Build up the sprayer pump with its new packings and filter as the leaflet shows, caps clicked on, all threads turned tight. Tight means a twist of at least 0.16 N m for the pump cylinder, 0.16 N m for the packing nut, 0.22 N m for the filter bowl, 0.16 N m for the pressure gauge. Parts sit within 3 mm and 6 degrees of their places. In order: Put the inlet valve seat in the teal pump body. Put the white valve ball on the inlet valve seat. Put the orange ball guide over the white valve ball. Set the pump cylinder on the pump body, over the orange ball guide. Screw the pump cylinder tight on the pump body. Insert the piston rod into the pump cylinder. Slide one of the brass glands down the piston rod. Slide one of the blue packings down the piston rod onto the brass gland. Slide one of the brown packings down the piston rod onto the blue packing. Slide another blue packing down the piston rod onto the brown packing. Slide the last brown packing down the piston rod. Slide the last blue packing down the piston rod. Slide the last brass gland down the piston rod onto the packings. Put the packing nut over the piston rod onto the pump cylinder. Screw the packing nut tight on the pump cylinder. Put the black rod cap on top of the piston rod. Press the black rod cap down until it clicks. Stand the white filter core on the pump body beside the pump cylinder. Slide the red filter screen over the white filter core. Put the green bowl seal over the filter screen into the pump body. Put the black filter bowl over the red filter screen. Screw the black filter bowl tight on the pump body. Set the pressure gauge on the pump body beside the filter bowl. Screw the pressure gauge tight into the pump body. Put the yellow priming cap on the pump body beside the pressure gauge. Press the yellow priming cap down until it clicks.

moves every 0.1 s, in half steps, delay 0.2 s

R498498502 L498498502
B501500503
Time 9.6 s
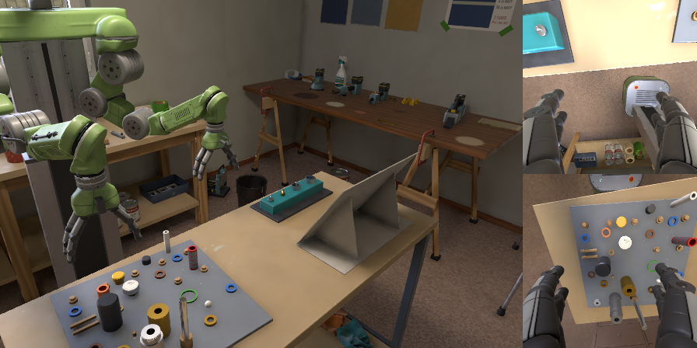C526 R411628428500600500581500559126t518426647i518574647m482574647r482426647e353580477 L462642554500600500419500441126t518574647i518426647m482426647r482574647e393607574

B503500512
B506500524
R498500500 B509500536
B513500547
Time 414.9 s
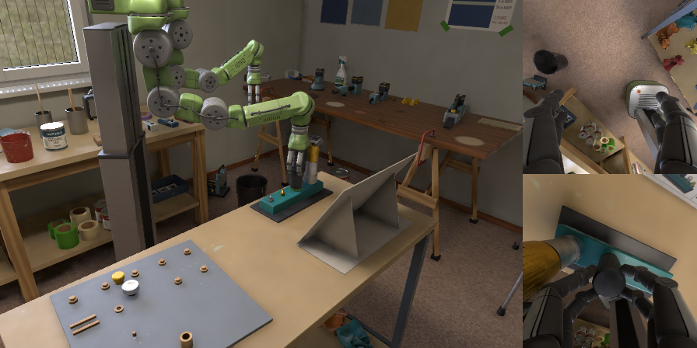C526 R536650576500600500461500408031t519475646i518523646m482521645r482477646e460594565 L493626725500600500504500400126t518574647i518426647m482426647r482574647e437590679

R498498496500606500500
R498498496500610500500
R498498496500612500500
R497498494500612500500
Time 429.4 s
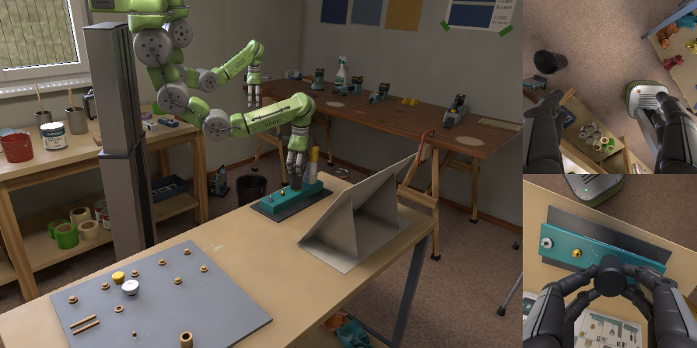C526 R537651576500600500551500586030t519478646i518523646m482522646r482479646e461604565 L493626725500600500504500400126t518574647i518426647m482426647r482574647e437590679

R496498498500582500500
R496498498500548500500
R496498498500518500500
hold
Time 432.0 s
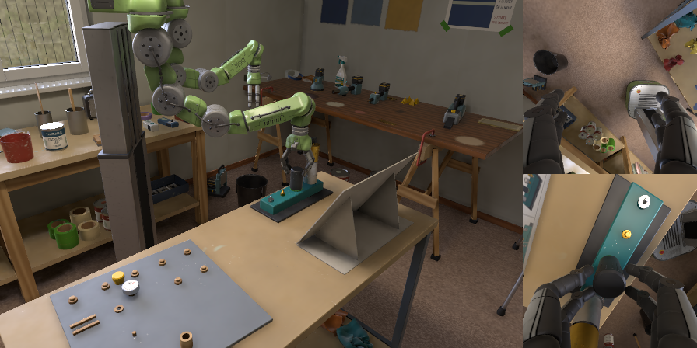C526 R536651575499600500402499521045t518469647i518530646m482530646r482470646e461600565 L493626725500600500504500400126t518574647i518426647m482426647r482574647e437590679

R496498498500390500500
R496500498500392500500
R498498498500394500500
R498498498500404500500
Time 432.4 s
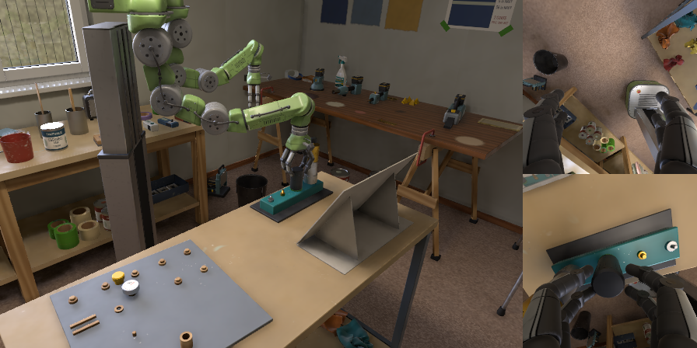C526 R536651576500600499417499445045t518469647i518530646m482530646r482470646e460598565 L493626725500600500504500400126t518574647i518426647m482426647r482574647e437590679

R498498498502422500500
R498498500502454500500
hold
hold
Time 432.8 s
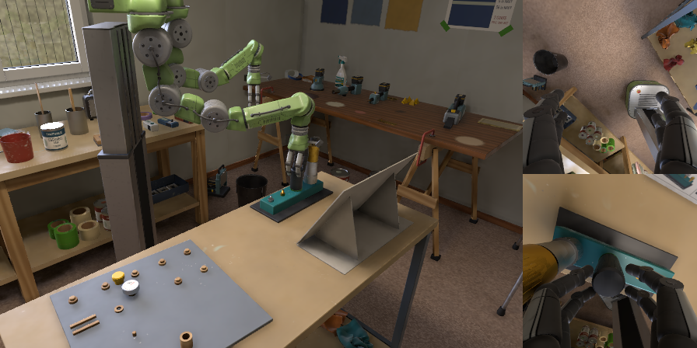C526 R536651575500600500466500406045t518469647i518530646m482530646r482470646e460596565 L493626725500600500504500400126t518574647i518426647m482426647r482574647e437590679

hold
Rt500506500i500495500m500495500r500505500
Rt500511500i500489500m500489500r500510500
R498500498t500503499i500496499m500496499r500504499
Rt500506498i500491498m500491498r500509498
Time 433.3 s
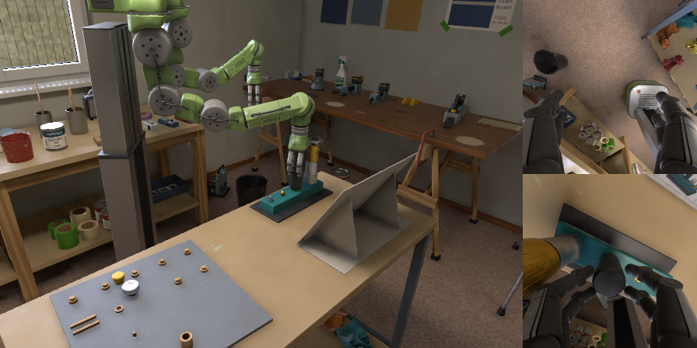C526 R536651576500600500468500405040t518473647i518528646m482528646r482472646e460595565 L493626725500600500504500400126t518574647i518426647m482426647r482574647e437590679

Rt500511496i500485495m500486495r500514495
Rt500510497i500488496m500489496r500511497
R496498496500516500500m500490497
R496498496500546500500i500490497m500491497
R498498498500574500500i500489497m500490497r500511497
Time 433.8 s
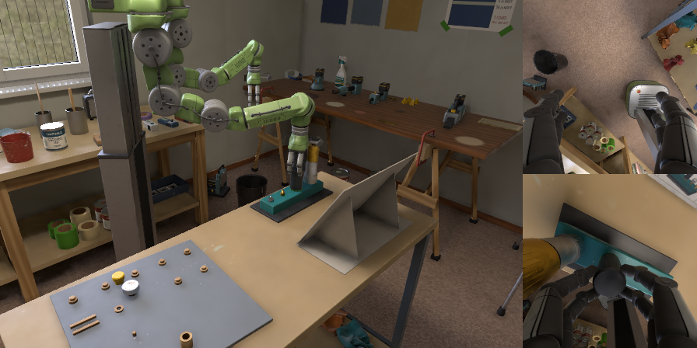C526 R536651576500600500468500405031t518475646i518522646m482522645r482478645e460595565 L493626725500600500504500400126t518574647i518426647m482426647r482574647e437590679

R498498498500596500500t500511496i500487496m500488496r500513496
R498498496500608500500t500513496i500485495m500486495r500516495
R498498496498610500500i500484495m500485495
R496498496498610500500i500484494
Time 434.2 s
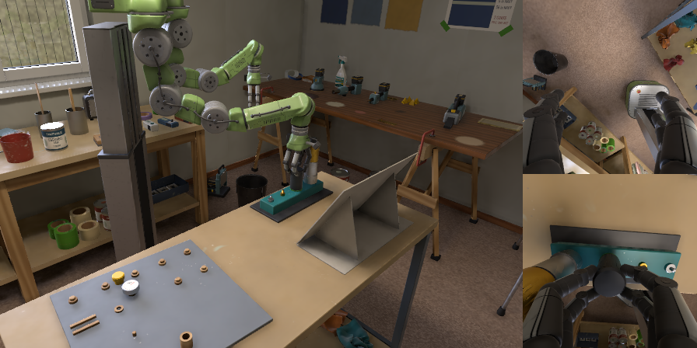C526 R536651576500600500435500424031t518475646i518522646m482521645r482478645e460597565 L493626725500600500504500400126t518574647i518426647m482426647r482574647e437590679

R496498496500610500500
R497498494500610500500
R497498494500610500500
R497498494500610500500
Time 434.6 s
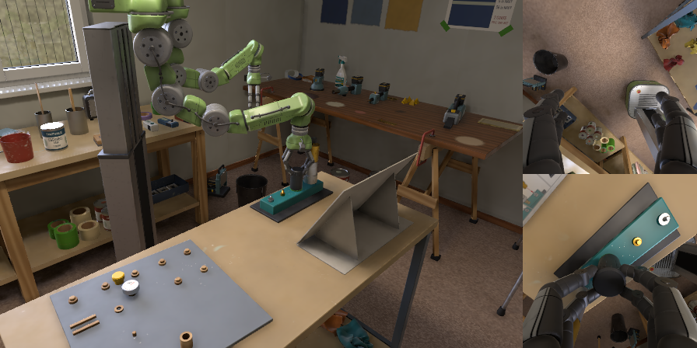C526 R537651576500600500400500503031t518476646i518522645m482521645r482478645e461600565 L493626725500600500504500400126t518574647i518426647m482426647r482574647e437590679

R495498494500610500500
R495498494500610500500
R495498494500610500500
R495498494500610502500
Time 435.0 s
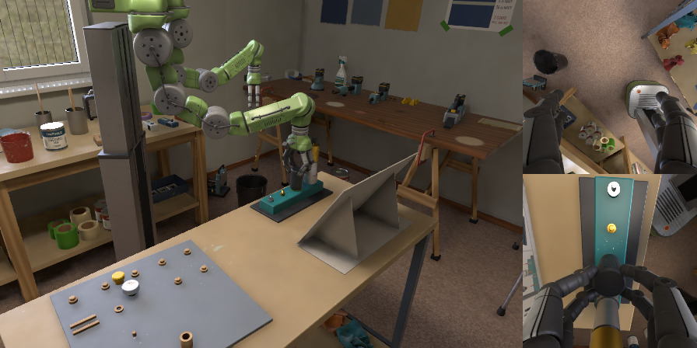C526 R537651576500600500432500573030t518476646i518522645m482521645r482478645e461602565 L493626725500600500504500400126t518574647i518426647m482426647r482574647e437590679

R492498495500610502500
R492498495500610500500
R492498497500610500500
R492498497500610500500
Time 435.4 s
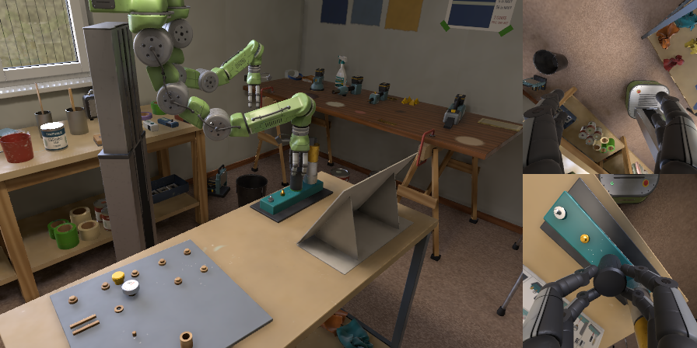C526 R537651576500600500504500600030t518477646i518523645m482522645r482479645e461603565 L493626725500600500504500400126t518574647i518426647m482426647r482574647e437590679

R494498497502610500500
R494498497502602500500
R494498497500590500500
R494498497500564500500i500482494m500483494r500513495
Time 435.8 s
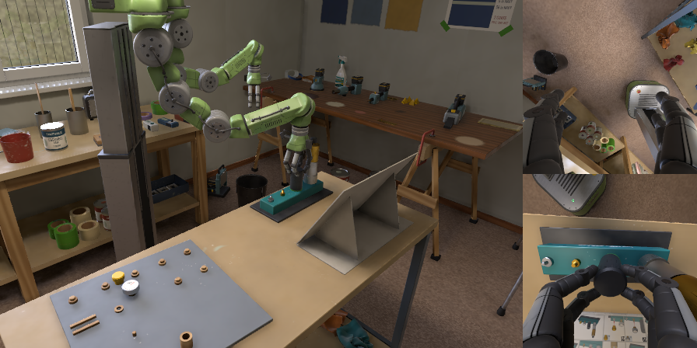C526 R537651575500600500567500574030t518477646i518523645m482522645r482480645e461605565 L493626725500600500504500400126t518574647i518426647m482426647r482574647e437590679

R496498498500534500500
hold
hold
Rt500508498i500487496m500487496r500509497
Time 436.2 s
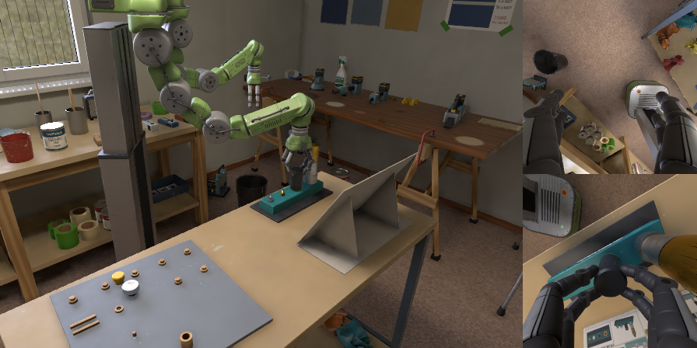C526 R537651576500600500596500528029t518478646i518522645m482522645r482481645e461606565 L493626725500600500504500400126t518574647i518426647m482426647r482574647e437590679

Rt500503499i500496499m500495499r500503499
Rt500499500i500501500m500501500r500499500
Rt500499500i500501500m500501500r500499500
R496498498t500498500i500502500m500501500r500498500
Rt500498500i500502500m500501500r500498500
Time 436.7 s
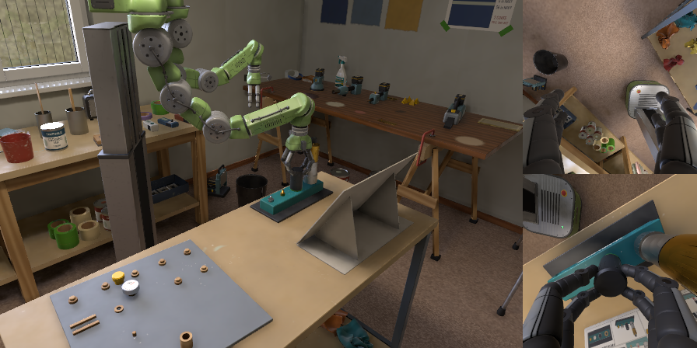C526 R537651576500600500596500528032t518476646i518524646m482524646r482479645e462606565 L493626725500600500504500400126t518574647i518426647m482426647r482574647e437590679

Rt500496500i500504500m500504500r500493500
Rt500496500i500506500m500505500r500491500
Rt500496501i500506501m500505501r500492501
Ri500504501r500496501
